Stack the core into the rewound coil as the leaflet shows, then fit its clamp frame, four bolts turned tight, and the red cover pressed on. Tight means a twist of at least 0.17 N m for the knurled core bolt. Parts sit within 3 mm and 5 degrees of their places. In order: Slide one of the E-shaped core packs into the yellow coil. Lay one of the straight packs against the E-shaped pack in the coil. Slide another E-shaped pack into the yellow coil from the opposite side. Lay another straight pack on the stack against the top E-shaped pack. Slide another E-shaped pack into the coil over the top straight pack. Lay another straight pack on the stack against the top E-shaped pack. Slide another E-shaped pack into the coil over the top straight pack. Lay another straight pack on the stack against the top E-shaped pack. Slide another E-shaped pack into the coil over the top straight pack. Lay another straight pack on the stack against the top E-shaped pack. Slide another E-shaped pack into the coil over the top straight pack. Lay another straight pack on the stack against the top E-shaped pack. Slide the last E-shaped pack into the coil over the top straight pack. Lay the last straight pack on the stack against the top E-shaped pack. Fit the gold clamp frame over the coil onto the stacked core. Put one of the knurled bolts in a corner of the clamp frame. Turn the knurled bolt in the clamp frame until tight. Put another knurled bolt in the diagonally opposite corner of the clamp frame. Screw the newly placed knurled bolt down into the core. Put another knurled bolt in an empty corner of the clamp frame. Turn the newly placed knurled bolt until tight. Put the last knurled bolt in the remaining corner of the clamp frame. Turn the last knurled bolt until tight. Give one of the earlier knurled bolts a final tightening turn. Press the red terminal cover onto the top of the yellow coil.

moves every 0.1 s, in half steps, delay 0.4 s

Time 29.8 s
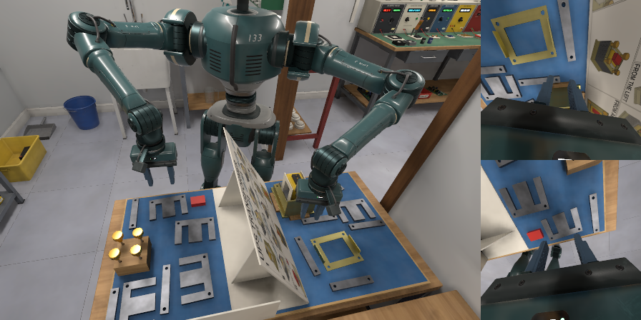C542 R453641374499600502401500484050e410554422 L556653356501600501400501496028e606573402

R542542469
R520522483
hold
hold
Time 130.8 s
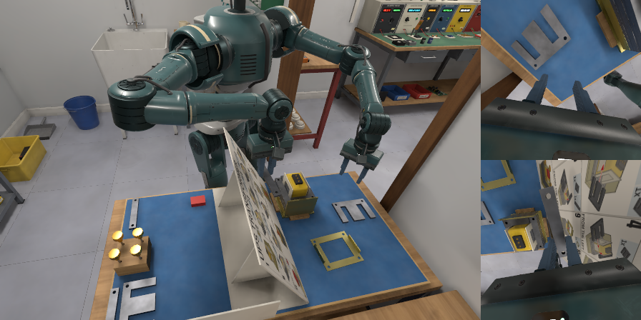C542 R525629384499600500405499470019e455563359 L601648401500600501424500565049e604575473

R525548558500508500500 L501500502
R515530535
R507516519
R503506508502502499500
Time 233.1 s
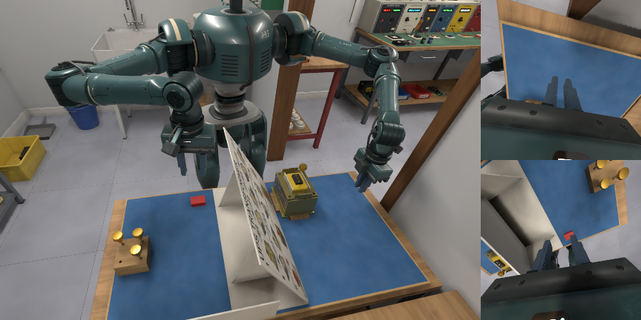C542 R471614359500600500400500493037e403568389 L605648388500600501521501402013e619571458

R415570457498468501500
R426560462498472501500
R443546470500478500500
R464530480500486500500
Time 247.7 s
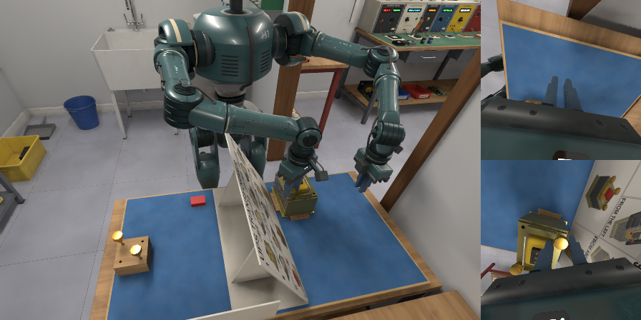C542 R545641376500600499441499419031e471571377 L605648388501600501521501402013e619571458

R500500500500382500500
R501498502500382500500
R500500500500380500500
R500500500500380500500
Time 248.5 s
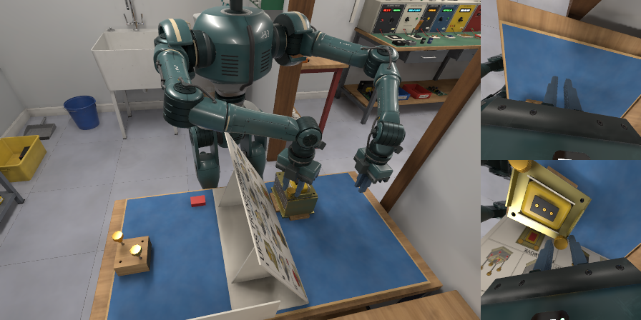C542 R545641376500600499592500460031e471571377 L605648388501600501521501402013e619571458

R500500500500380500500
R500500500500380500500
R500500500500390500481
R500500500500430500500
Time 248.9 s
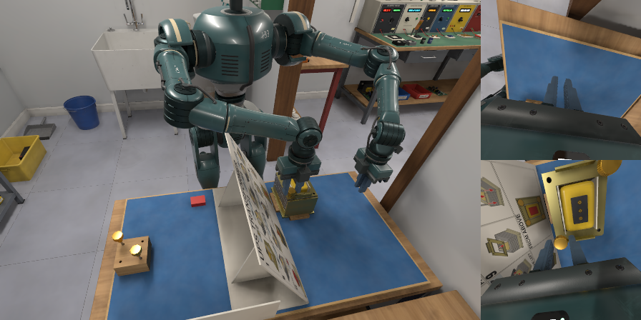C542 R545641377499600499589501546031e471571377 L605648388501600501521501402013e619571458

R500500500500486500500
R500500500500548500500e500494500
R500500500500594500500
R500500500500616500500
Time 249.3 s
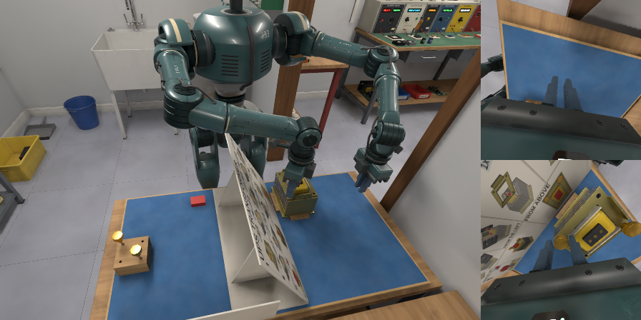C542 R545641376500600499527501596025e471571377 L605648388501600501521501402013e619571458

R500500500500620500500
R500500500500620500500
R500500500500620500500
R500500500500620500500
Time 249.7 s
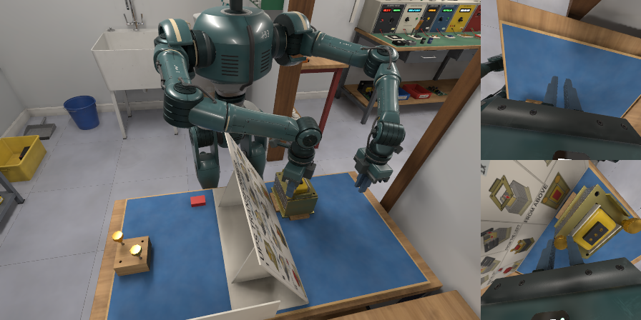C542 R545641376500600499565501576023e471571377 L605648388501600501521501402013e619571458

R500500500500622500500
R500500500500620500500
R500500500500620500500
R500500500500620500500e500494500
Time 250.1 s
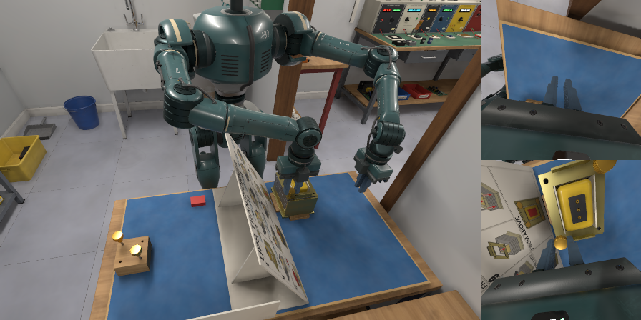C542 R545641377500600499600500498023e471571377 L605648388501600501521501402013e619571458

R500500500500620500500
R500500500500620500500
R500500500500620500500
R500500500500620500500
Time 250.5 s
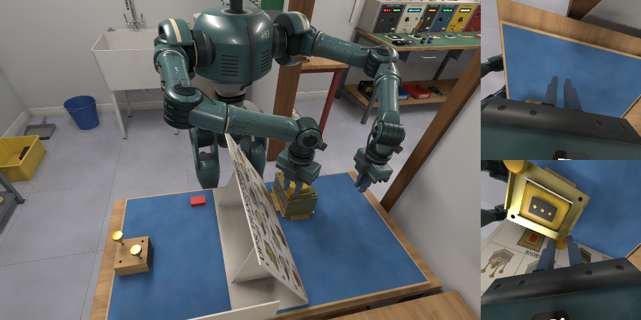C542 R545641377500600499561500421023e471571377 L605648388501600501521501402013e619570458

R500500500500620500500
R500500500500620500500
R500500500500620500500
R500498500500620500500
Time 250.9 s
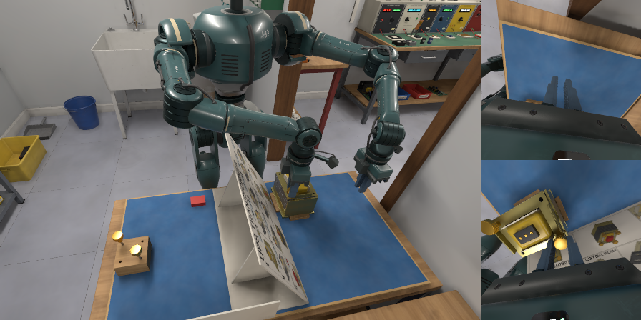C542 R545641376500600499466499406023e471571377 L605648388501600501521501402013e619570458

R500498500500622500500
R500498500500620500500e500494500
R500498500500620500500
R500498500500620500500
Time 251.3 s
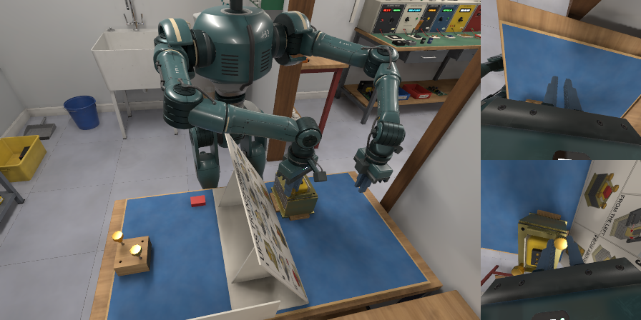C542 R545641376500600499410500456023e470572377 L605648388501600501521501402013e619570458

R500498500500620500500
R500498500500620500500
R500498500500612500500
R500498500500570500500
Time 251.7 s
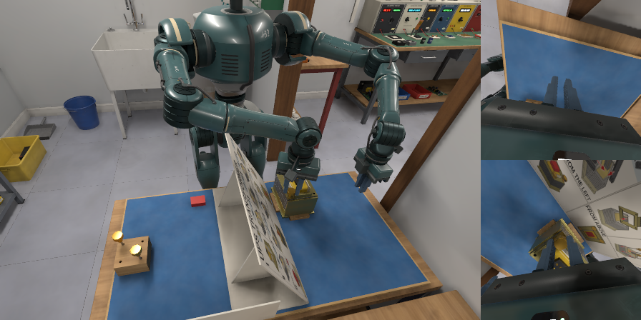C542 R545641376500600499415500552023e471571377 L605648388501600501521501402013e619570458

R500498500500526500500
R500498500500504500500
hold
R500498500500500500510
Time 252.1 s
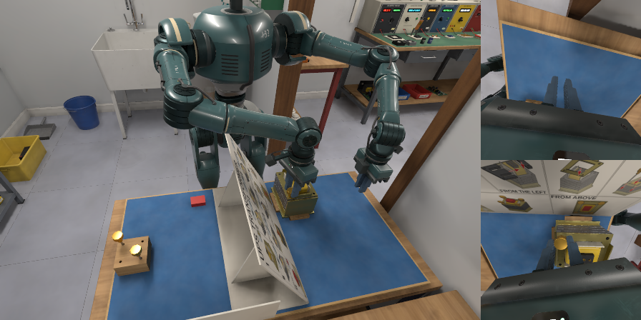C542 R545642376500600499473501596023e471572377 L605648388501600501521501402013e619570458

R500498500500498500508
R500500500500488500500
R500502500500448500500
R500502500500406500500
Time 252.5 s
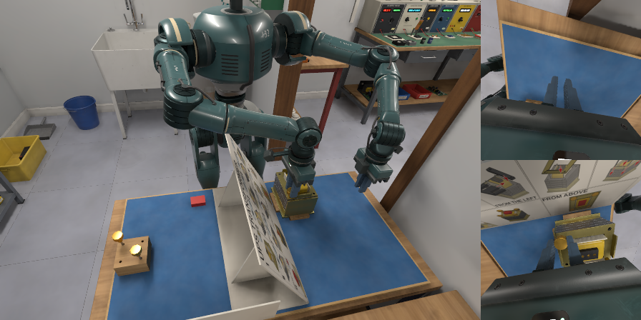C542 R545642376500600499474501597024e471572377 L605648388501600501521501402013e619570458

R500500500500386500500
R500500500500382500500
R500500500500380500500
R500500500500378500500
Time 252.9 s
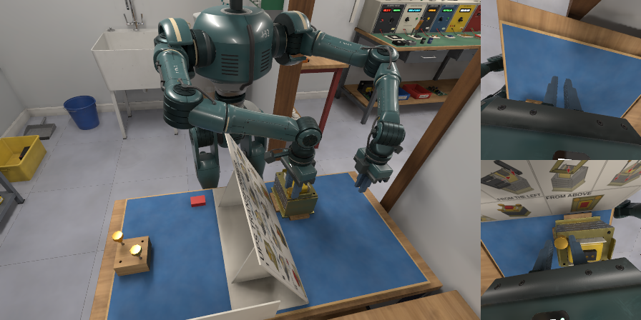C542 R545641376500600499450501586031e471572377 L605648388501600501521501402013e619570458

R500500500500380500500
R500500500500380500500
R500500500500380500500e500492500
R501500502500380500500
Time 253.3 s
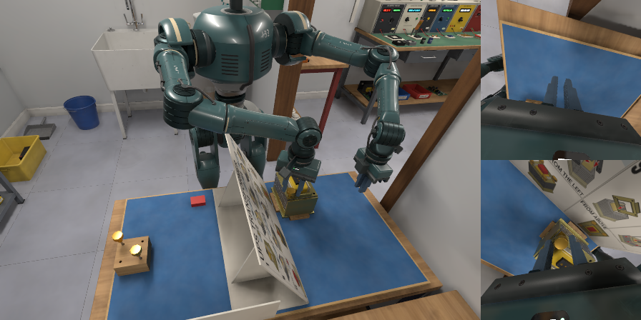C542 R545641376500600499401500517031e470572377 L605648388501600501521501402013e619570458

R500500500500380500500
R500500500500380500500
R500500500500382500500
R500500500500380500500
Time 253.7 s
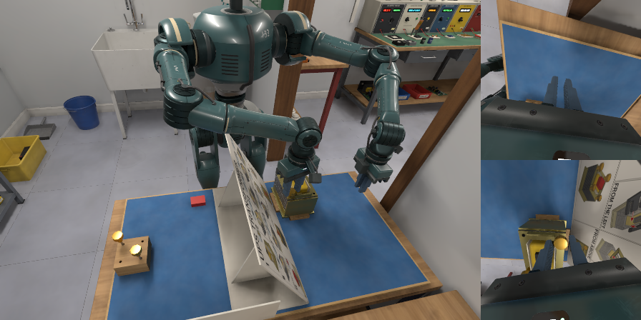C542 R545641376500600500425499434031e471571377 L605648388501600501521501402013e619570458

R500500500500380500500
R500500500500378500500
R500500500500380500500
R500500500500380500500
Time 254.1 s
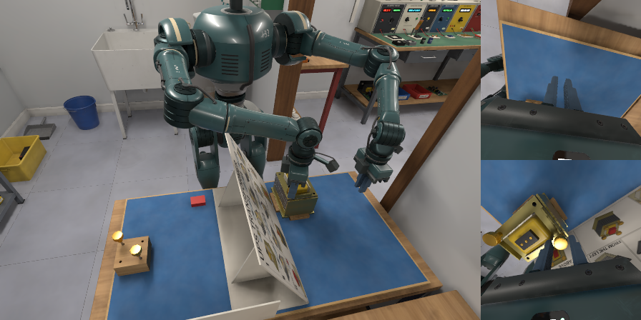C542 R545641376499600499504499400031e471571377 L605648388501600501521501402013e619570458

R500500500500382500500
R500500500500380500500
R500500500500380500500
R500500500500378500500
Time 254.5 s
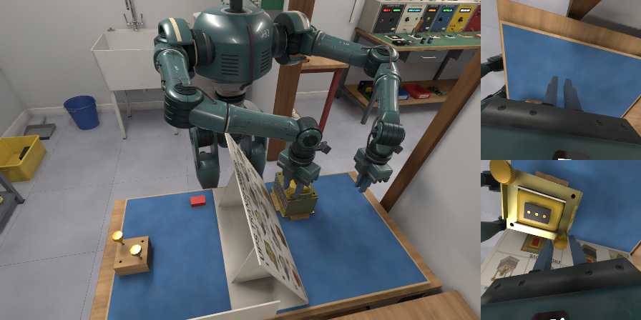C542 R545641376499600499580500441031e471571377 L605648388501600501521501402013e619570458

R500500500500380500500
R500500500501382502500
R500500500501380502500
R500500500500388500481
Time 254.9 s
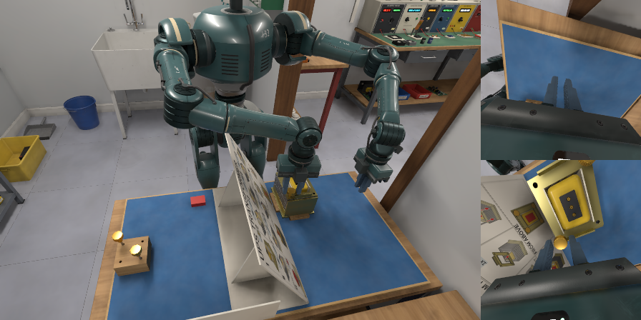C542 R545641376500600499597500525031e471571377 L605648388501600501521501402013e619570458

R500500500500430500500
R500500500500486500500
R500500500500548500500e500492500
R500500500500594500500
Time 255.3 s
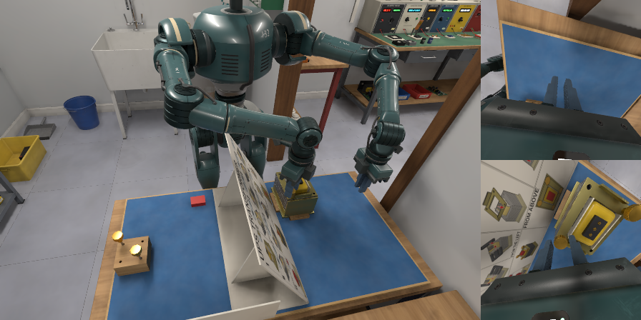C542 R545641376499600499542501591031e471571377 L605648388501600501521501402013e619570458

R500500500500616500500
R500500500500620500500
R500500500500620500500
R500500500500620500500
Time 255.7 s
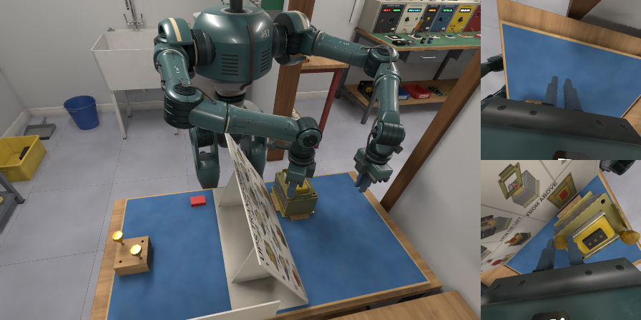C542 R545641376500600499546501589024e471571377 L605648388501600501521501402013e618570458

R500500500500620500500
R500500500500620500500
R500500500500618500500
R501500502500618500500
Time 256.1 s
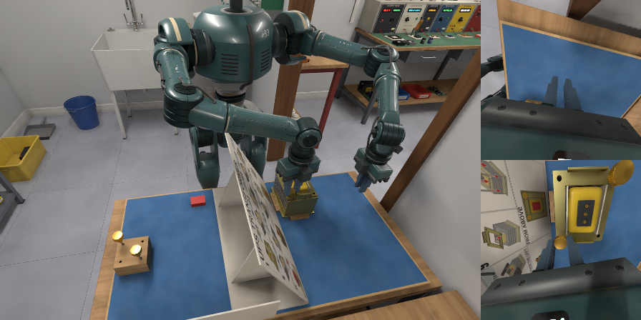C542 R545641376500600499600500509024e471571377 L605648388501600501521501402013e618570458

R501500502500620500500e500494500
R501500502500622500500
R500500500500620500500
R502500499500620500500
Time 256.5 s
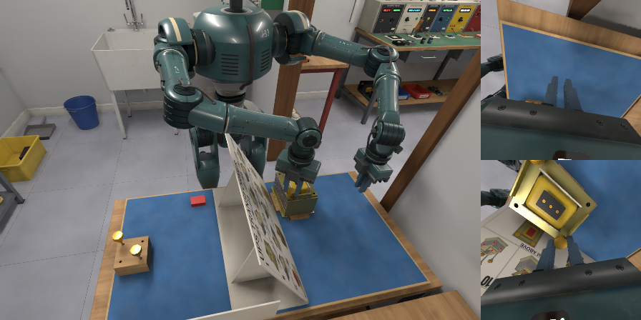C542 R545641376500600499577500437024e471572377 L605648388501600501521501402013e618570458

R502500499500618500500
R502500499500620500500
R502498499500622500500
R502498499500620500500
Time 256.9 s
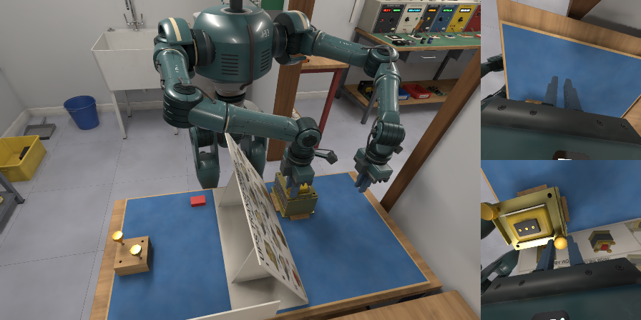C542 R544641376500600499499499400024e471571377 L605648388501600501521501402013e618570458

R502498499500620500500
R502498499500622500500
R502498499500620500500e500494500
R502498499500620500500
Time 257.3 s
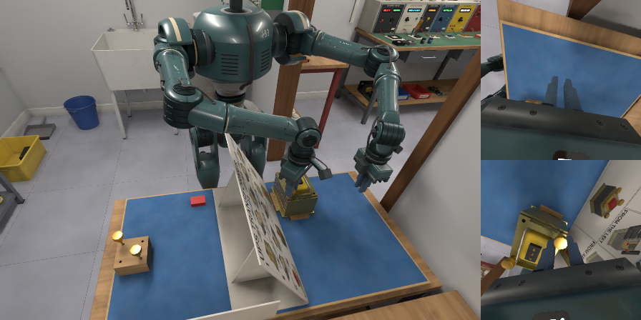C542 R545641377500600499416499446024e471572377 L605648388501600501521501402013e618570458

R500498500500620500500
R500498500500618500500
R500498500500620500500
R500498500500612500500
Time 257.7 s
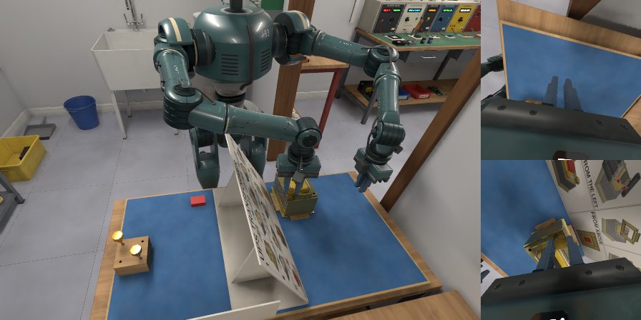C542 R545642377500600499402500522024e471571377 L605648388501600501521501402013e619570458

R500498500500570500500
R500498500500526500500
hold
hold
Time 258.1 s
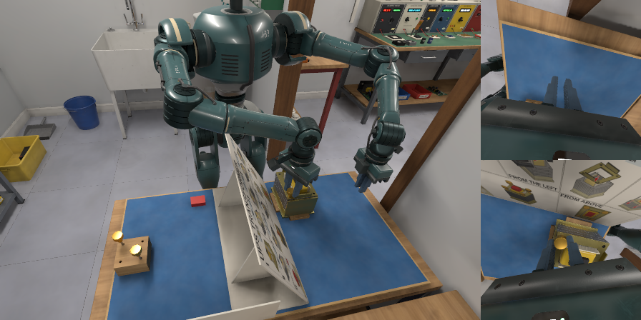C542 R545642377500600499455501589024e471572377 L605648388501600501521501402013e619570458

R500498500500498500510
R500498500500488500508
R500500500500448500500
R500502500500404500500
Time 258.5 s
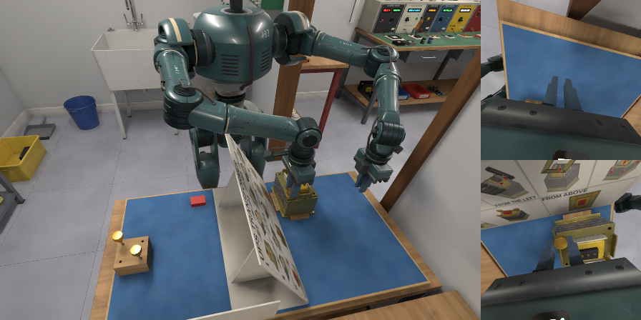C542 R545642377500600499475501597024e471572377 L605648388501600501521501402013e619570458

R500502500500384500500
R500500500500380500500
R500500500500380500500
R500500500500380500500
